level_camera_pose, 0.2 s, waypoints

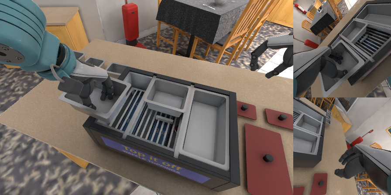R 350 270 334, 0 100 0, -57 0 82, 27, tips 15 26 125, 21 68 125, 4 67 125. L -128 289 217, -10 97 -20, -41 -22 -88, 39, tips 12 -35 124, 21 -95 126, 5 -82 127. Base. Head 0 50. Camera 456, 0 77 64, 100 0 0
R588567334500600500443500582027t500500500i500500500m500500500 L468572304490597480459478412039t500500500i500500500m500500500 B500500500 E500500

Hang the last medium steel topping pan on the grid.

R587568334500600500442500582026 L482571300491597480458478412096t503547496i500502500m499464490 E501500
